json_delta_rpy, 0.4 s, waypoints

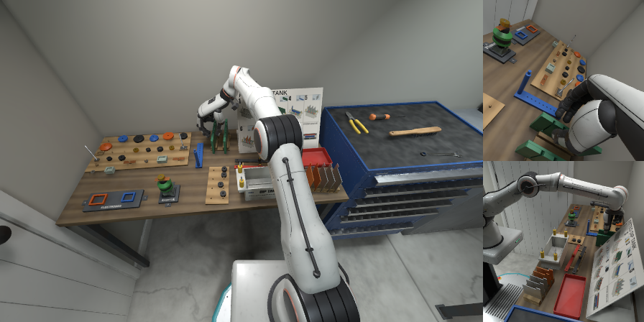R 737 303 109, -1 0 -100, 1 100 0, 23, tips 21 44 177, 34 89 178, 9 89 178, -14 57 94, -31 56 84. Base. Camera 21 158 710, 66 0 -75, 1 -100 0

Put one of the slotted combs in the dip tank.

{"arm": {"position": {"x": 0.3, "y": 0.1, "z": -11.5}, "rotation": {"roll": 0.0, "pitch": -0.1, "yaw": 0.0}, "thumb": {"thumb_x": 0.1, "thumb_y": 0.0, "thumb_z": 0.0}, "index": {"index_x": 0.0, "index_y": -0.1, "index_z": 0.7}, "middle": {"middle_x": 0.0, "middle_y": -0.2, "middle_z": -0.4}, "ring": {"ring_x": -0.1, "ring_y": 0.0, "ring_z": 0.2}, "little": {"little_x": 0.3, "little_y": 0.0, "little_z": 0.0}}, "base": {"forward": -0.1, "left": -0.1, "turn_left": 0.0}}
